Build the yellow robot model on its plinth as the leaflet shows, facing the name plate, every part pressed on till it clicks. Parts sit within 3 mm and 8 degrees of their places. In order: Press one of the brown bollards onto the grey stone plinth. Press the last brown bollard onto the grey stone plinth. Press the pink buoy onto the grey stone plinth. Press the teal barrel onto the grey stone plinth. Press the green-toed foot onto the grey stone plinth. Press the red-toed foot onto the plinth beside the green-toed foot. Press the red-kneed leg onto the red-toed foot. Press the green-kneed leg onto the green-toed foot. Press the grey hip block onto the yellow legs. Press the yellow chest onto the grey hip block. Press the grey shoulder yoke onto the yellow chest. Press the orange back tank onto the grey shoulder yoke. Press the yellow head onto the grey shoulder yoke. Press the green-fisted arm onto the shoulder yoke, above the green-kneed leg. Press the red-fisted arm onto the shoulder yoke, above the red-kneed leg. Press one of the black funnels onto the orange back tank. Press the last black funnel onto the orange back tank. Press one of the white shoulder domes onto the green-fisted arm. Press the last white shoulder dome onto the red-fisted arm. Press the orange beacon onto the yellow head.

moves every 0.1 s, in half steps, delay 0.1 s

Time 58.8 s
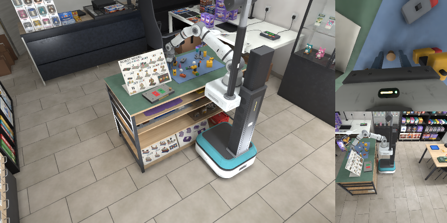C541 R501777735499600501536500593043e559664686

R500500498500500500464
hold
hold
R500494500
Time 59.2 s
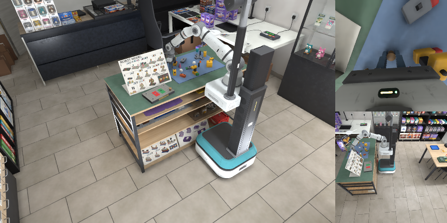C541 R501777734500600501536500593024e559664686

R502470500
R504442494
R515414475500498500500
R529402451
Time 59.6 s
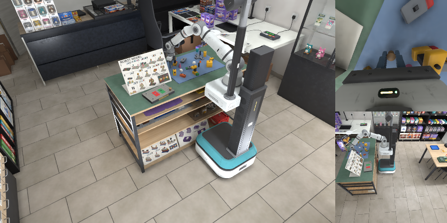C541 R502772734499600501536500593023e560660685

R542406426500496500500
R551420409498494498500
R552434395498494498500
R546440388498492498500
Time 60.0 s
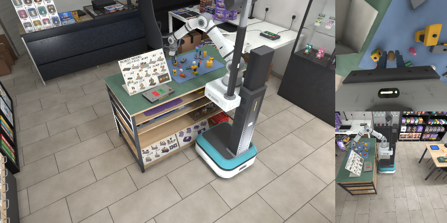C541 R509754721499600501534499594023e569643673

R528448381498490500500
R505454378498486500500
R475468378498484498500
R448480381500482498500
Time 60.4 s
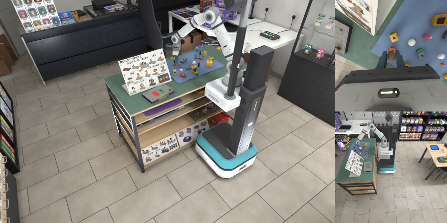C541 R514743698499600501527500596023e578630658

R430494386500482500500
R424502390498484500500
R422510392498484500500
R422516392498484502500
